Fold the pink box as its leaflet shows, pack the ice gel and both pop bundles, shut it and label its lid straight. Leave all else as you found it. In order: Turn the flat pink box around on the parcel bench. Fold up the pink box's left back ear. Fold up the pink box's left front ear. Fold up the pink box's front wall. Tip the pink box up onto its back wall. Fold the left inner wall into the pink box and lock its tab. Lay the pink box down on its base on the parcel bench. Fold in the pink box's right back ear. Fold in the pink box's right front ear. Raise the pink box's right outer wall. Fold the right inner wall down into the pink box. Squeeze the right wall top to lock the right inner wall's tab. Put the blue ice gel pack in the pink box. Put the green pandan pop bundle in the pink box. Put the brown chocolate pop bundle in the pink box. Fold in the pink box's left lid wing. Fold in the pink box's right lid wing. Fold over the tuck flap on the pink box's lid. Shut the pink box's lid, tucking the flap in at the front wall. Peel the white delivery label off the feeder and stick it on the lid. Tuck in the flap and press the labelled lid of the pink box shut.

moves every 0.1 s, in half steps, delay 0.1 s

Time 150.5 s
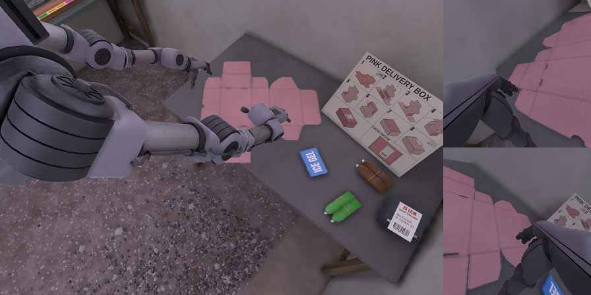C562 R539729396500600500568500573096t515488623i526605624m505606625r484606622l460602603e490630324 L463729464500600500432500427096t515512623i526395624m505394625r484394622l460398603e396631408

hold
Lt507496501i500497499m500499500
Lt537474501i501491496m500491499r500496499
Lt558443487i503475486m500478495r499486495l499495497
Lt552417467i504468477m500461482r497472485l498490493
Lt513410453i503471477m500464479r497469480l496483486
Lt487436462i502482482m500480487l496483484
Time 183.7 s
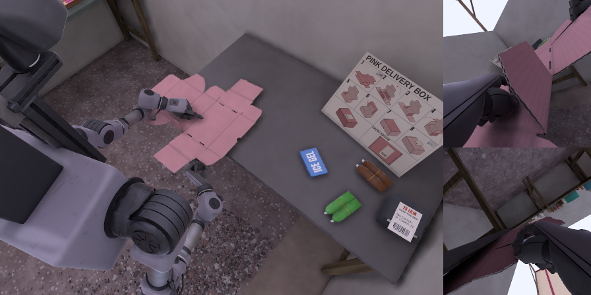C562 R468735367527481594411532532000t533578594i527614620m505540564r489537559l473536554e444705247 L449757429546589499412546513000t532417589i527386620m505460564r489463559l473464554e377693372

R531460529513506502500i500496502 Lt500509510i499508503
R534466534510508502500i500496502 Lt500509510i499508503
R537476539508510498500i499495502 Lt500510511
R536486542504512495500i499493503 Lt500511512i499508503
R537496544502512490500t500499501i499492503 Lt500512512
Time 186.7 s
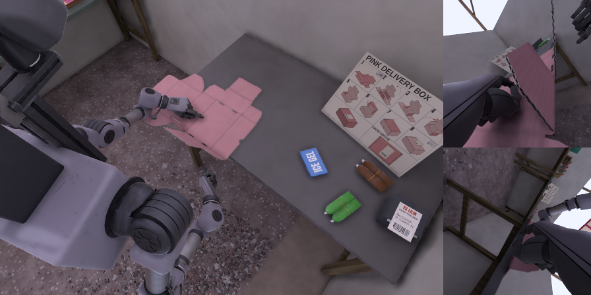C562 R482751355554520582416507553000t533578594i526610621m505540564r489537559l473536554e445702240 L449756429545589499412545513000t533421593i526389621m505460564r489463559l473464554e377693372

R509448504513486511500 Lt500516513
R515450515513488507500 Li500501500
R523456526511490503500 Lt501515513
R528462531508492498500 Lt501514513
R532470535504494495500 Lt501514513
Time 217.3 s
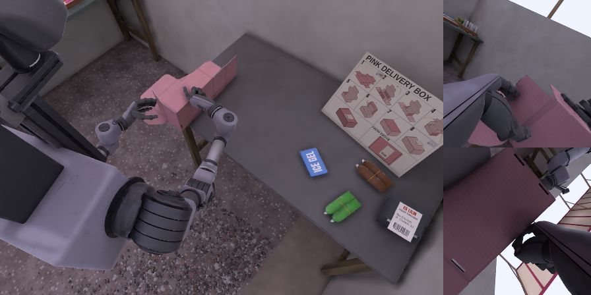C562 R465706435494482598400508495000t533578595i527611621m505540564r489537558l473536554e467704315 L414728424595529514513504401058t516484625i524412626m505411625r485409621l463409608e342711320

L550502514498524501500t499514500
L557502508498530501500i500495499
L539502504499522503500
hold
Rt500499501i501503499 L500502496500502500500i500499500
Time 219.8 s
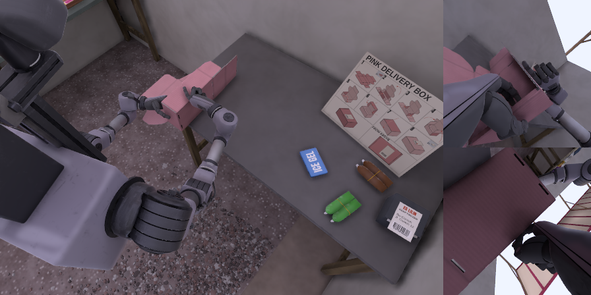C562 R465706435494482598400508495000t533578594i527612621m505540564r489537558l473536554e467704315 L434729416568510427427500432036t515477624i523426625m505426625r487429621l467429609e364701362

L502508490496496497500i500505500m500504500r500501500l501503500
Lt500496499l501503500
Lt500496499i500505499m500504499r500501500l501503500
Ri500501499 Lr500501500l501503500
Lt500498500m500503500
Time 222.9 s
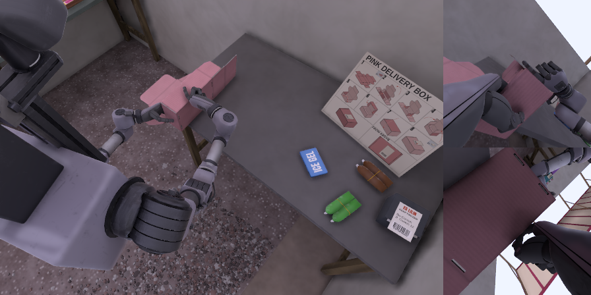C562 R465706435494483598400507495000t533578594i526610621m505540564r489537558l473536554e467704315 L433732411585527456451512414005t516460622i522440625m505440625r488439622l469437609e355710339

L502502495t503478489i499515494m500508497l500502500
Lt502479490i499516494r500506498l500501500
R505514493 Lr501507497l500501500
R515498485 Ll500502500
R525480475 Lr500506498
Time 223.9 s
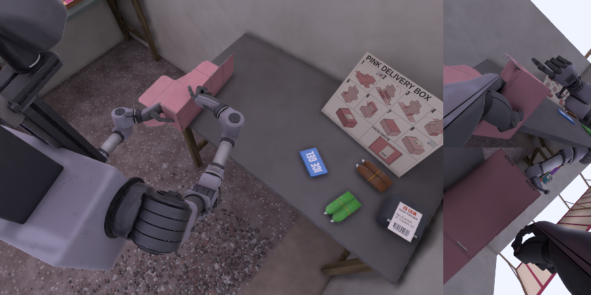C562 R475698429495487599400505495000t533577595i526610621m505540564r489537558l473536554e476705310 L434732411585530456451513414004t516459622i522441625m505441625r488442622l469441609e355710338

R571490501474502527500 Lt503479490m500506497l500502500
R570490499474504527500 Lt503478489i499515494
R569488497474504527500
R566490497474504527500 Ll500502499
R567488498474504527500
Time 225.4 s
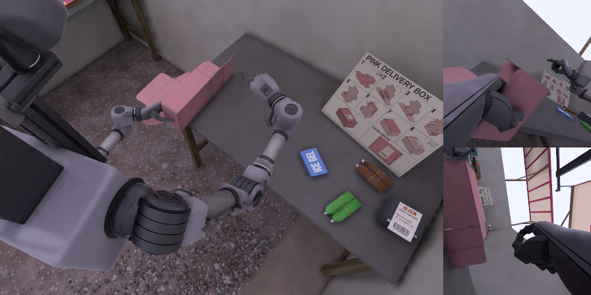C562 R527691425494548588428437529000t533578594i526610621m505540564r489537558l473536554e509691311 L433729410581536453444521420004t516459622i522440625m505442624r488444622l470443609e354710342

R557486492482512530500 L503462505530522505500t501480491i499515494m500504498
R558488490482512530500 L503464505531522504500t501477489i499516493m500505497
R558488490483514532500 L505466504531522504500i499517493r500501500l500501500
R556488491483514532500 L504468507531522504500m500504498
R556490491483514532500 L506470506531522504500l500501500
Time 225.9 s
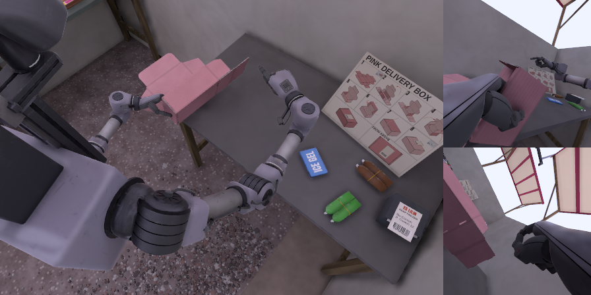C562 R541688422488559580452426547000t533578594i526610621m505540564r489537558l473536554e516686311 L434720412569552450429538441004t517459622i522439625m505442624r489446621l470444609e356707350

R555488489485514531500 L506474508530522505500
R555488489485514531500 L509478509530522505500r500500499
R555490489486516533500 L511480508531524504500
R553490490487516532500 L511486508531524504500
R551490489489514531500 L511488508531522504500
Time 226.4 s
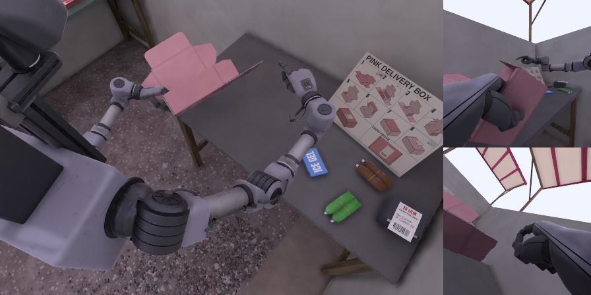C562 R555686418480564574481423561000t533578594i526610621m505540564r489537558l473536554e521681310 L436715414557568454418548468004t517459622i522439625m505442624r488445621l470445609e360703359

R532492492494510519500 L513494507530522505500t500478490r500502499
L512498505530522505500
L513502507531522504500
L514506506530520502500
L518512504529522503500
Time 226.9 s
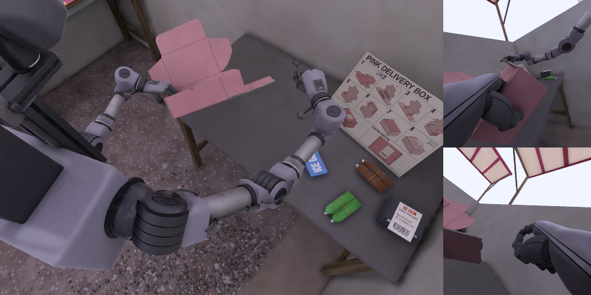C562 R560685417477564573493424565000t532578594i526610621m505540564r489537558l473536554e523680310 L439715416546582465413550501004t516459622i522439625m505442624r488444621l470445609e366699365

L518516504530522505500
L518520504530522505500
L520522503531522504500
L521526500531522504500
L522528499531522504500
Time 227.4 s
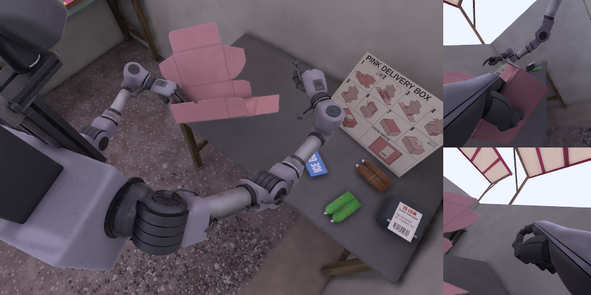C562 R560685417477564573493424565000t532578594i526610621m505540564r489537558l473536554e523680310 L443720417538590479414543529004t516459622i522440625m505442624r488444621l470445609e372696368

L521532498530522505500
L521536498530520505500
L523538497531520504500
L524540494531522504500
L525540491529522503500
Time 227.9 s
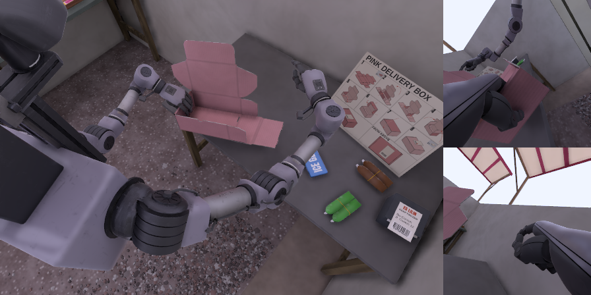C562 R560685417477564573493424565000t532578594i526610621m505540564r489537558l473536554e523680310 L449731417532595500422526557004t516459622i522440625m505442625r488444621l470444609e378696367

L523536492527520504500
L515522494517512502500
L506508499507506501500
hold
L500498500499500498500
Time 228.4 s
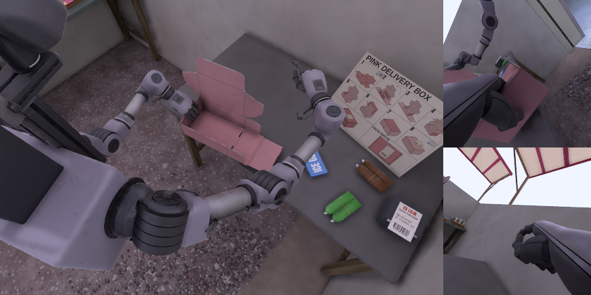C562 R560685417477564573493424565000t532578594i526610621m505540564r489537558l473536554e523680310 L452736416530595509428517568004t516459622i522440625m505441625r488443621l470444609e381696365

hold
hold
R501500502 Lr500502499
R499500503 L501498502
hold
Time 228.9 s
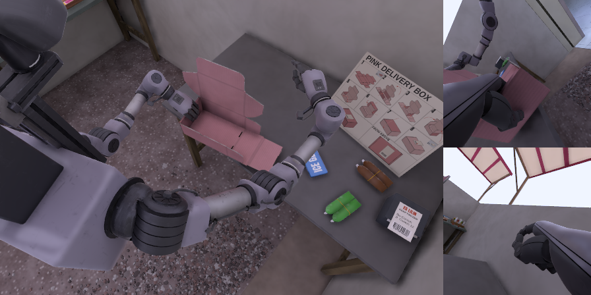C562 R560685417477564573493424565000t532578594i526610621m505540564r489537558l473536554e523680310 L452736416531595509428517567004t516459622i522440625m505441625r488443621l470443609e381696365

R500500500498500501500
L500500500
hold
B501504497
B505515490
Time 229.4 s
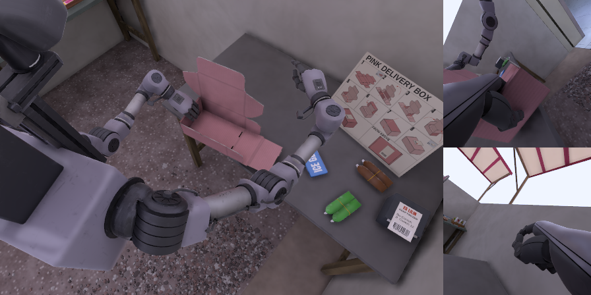C562 R560685417477565573493424565000t532578594i526610621m505540564r489537558l473536554e523679310 L453736416531595509428517567004t516459622i522440625m505441625r488443621l470443609e381696365

B510530481
B514544472
B517553466
B518555464
B516549468
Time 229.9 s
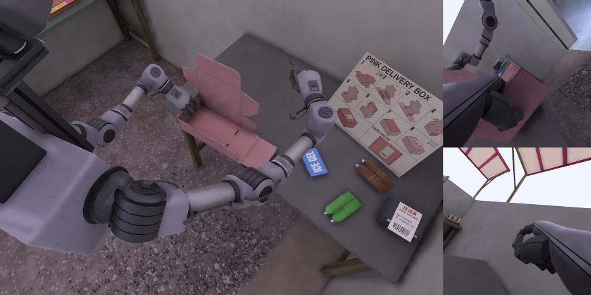C562 R555685416483565574499424565000t532578594i526610621m505540564r489537558l473536554e507679314 L448736425531595506434517574004t516459622i522440625m505441625r488443621l470443609e372696383

B513540474
B508525484
hold
hold
Li499515494l501502499
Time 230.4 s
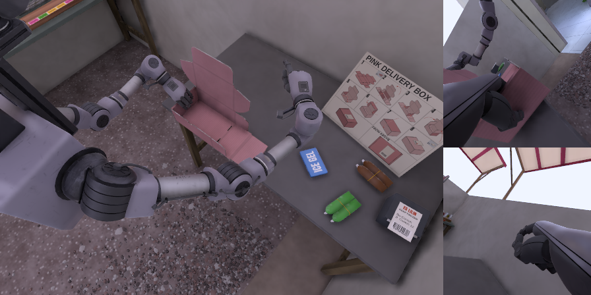C562 R552685417488564575503424565000t532578594i526610621m505540564r489537558l473536554e499679316 L445736432532595504439517578004t516459622i522440625m505441625r488443621l470443609e367696392

hold
hold
hold
hold
L498512501500504500500
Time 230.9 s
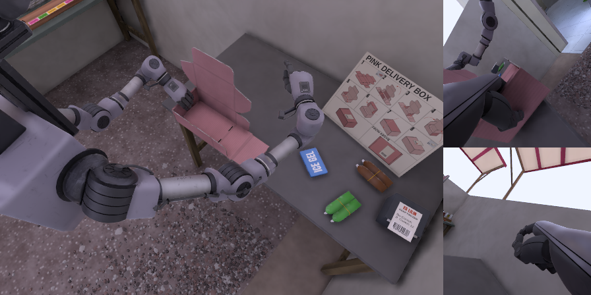C562 R552685416488565575503424565000t532578594i526610621m505540564r489537558l473536554e499679316 L446736432532595504439517578004t516459622i522440625m505441625r488443621l470444609e367696392

L496522505500508500500
L494528506501508502500
L496526505501508502500
L498524501
L500516500
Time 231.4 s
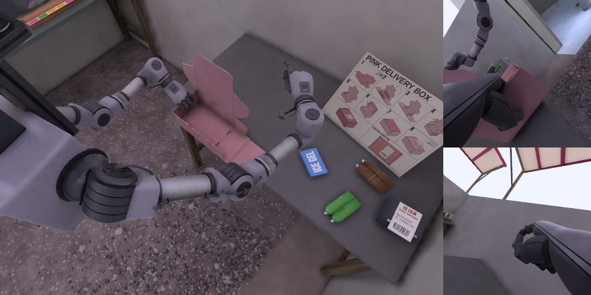C562 R552685416488565575503424565000t532578594i526610621m505540564r489537558l473536554e499679316 L444742432531595503444516581004t516459622i522440625m505441625r488443621l470444609e368694395

L500508500
hold
hold
R486530482492494511500 Lt500489496i499508498m500503499r500501500l501501500
R473558467486488521500 Lt501500500i500501500m500501500r500501500l500500499
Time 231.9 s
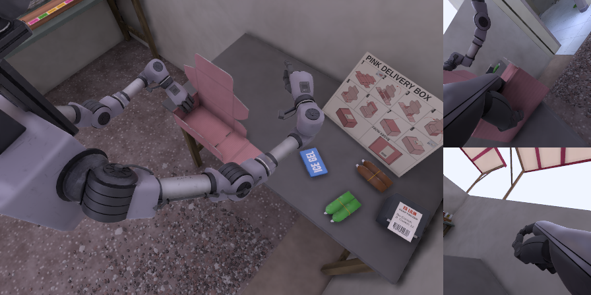C562 R552685416487565575503425566000t532578594i526610621m505540564r489537558l473536554e499680315 L445743433531595502444516581004t516459622i522440625m505441625r488443621l470444609e368694395

R467572459483486527500 Lt500501500i500499500m500499500r500499500l500499500
R467570459483488527500
R467568459481488528500 Lt499500500i500499500m500499500r500498500l500498500
R466568457480488526500 L499504498t500501500i500499500m500498500r500498500
R466566457480490526500 L504504498504498503500t500505500i500495500m500494500r500495500l499495500
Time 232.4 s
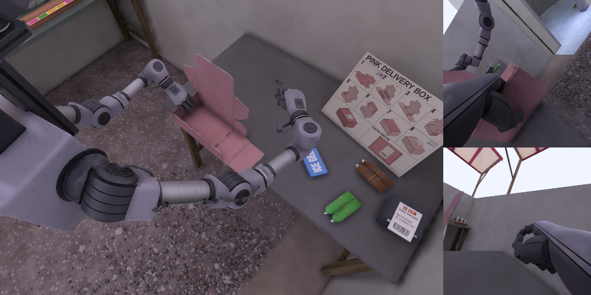C562 R541705404461569561513439578000t532578594i526610621m505540564r489537558l473536554e497684310 L444744433531595502444516581008t516462623i522437626m505439625r488441622l470442609e368694395

R466566457481492528500 L507504496506494506500t500513501i501490500m500491500r499491500l498492501
R465566455479492529500 L508502494508494507500t499517501i501488499m500489500r499491500l497487501
R465564455478492527500 L506502494508494507500t499516501i501488500m500489500r499490500l497487500
R464562458480494526500 L507502496506492508500t500514501i501490500m500488500r499489500l497486500
R464562458480494526500 L507504496506492508500t500512500i501490500m500489500r499489500l498490500
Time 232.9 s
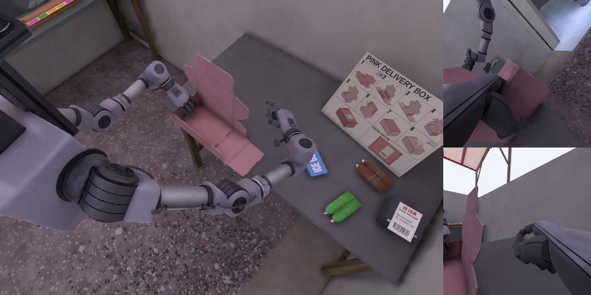C562 R532720393442566547520456588000t532578594i526610621m505540564r489537558l473536554e494688305 L446744432525596509440508579039t515479624i523424625m505426625r487429622l467427610e369696391

R463562456478496527500 L509504495506492508500t500508500i501494500r499489500l499493500
R465560455478496527500 L509504495506494508500t500505500i500498500l499495500
R464560453478498527500 L507502496508494507500
R466556457479498525500 L507504496509492509500
R477534474485498515500 L506504494506492508500
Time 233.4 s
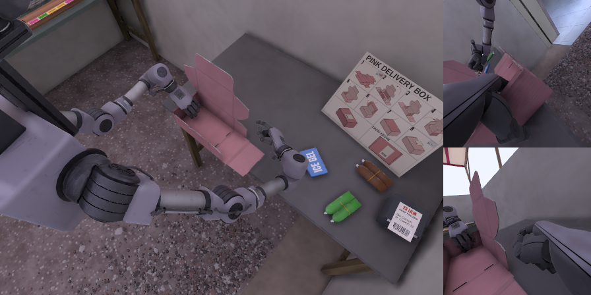C562 R522735382425557534526479594000t532578594i526610621m505540564r489537558l473536554e491691302 L447745431518597517434499575058t515489624i524417625m505417625r486417622l464416610e371698387

R490514490 L509504495506494508500
L506510499505496504500
L504518500
L499524498
L497528499
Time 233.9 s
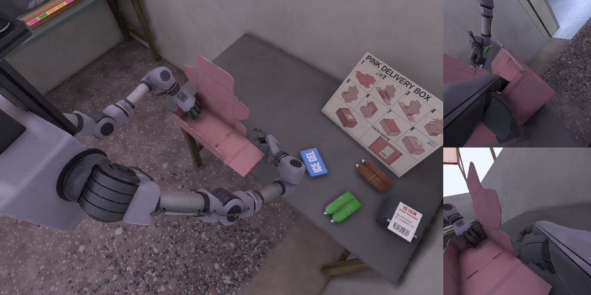C562 R519739379422555530526484595000t532578594i526610621m505540564r489537558l473536554e491692301 L449747430514597521431494572057t515490624i524418625m505417625r486417622l464416610e372698385

L497528499
Li500498501
hold
hold
Li500497502
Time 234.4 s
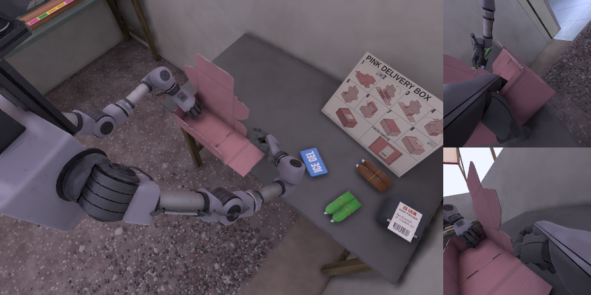C562 R519739379422555530526484595000t532578594i526610621m505540564r489537558l473536554e491692301 L449747430515597519432497573057t515490624i524419625m505417625r486417622l464416610e372698386

hold
R503498496 Li500496502
Lt500499500
hold
Li500495501
hold
R499502498 Li501494501
R487508509498502505500
R473514521496502509500 Li501493501
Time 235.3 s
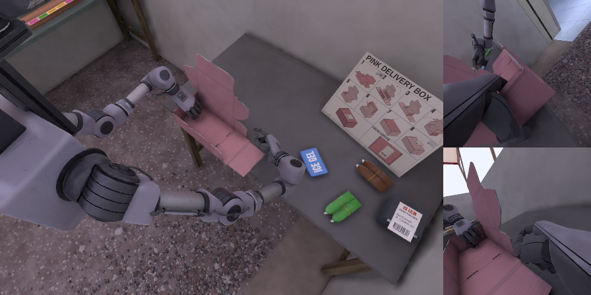C562 R519739379422555531526484595000t532578594i526610621m505540564r489537558l473536554e490692302 L449747430516597519432497573056t515489624i524419625m505417625r486417622l464416610e372697386

R463520529496502509500 Lt500500501
R465518523497502506500
R465512494499506503500
R464506467502508495500 Lt500500499i501493500
R457502453504508486500 Lt500501499i500497500
